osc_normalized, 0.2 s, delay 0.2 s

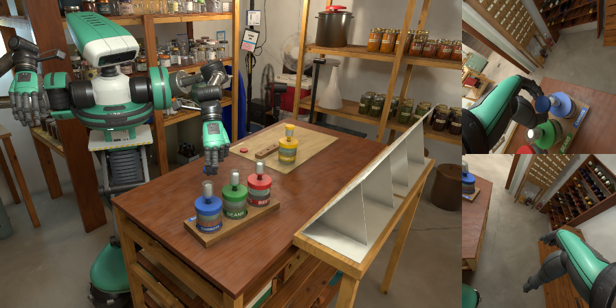R 376 -211 357, 0 0 -100, 100 0 0, 96, tips 15 -12 123, 21 106 124, 4 106 125, -13 107 122, -28 104 102. L 655 272 235, -2 0 -100, -99 13 2, 34, tips 15 -21 124, 24 -70 125, 7 -70 125, -10 -42 56, -22 -42 51. Base. Camera 1440 76 686, -85 28 -45, 31 95 0

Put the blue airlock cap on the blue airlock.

[0.000, 0.000, 0.000, 0.000, 0.000, 0.000, -1.00, 0.000, 0.000, 0.000, 0.000, 0.000, 0.000, 0.000, 0.000, 0.000, 0.000, 0.000, 0.000, 0.000, 0.000, 0.000, 0.004, -0.004, -0.004, 0.000, 0.000, 0.000, 0.60, 0.000, 0.000, 0.000, 0.000, 0.000, 0.000, 0.000, 0.000, 0.000, 0.000, 0.000, 0.000, 0.000, 0.000, 0.000, 0.000, 0.000, 0.000]
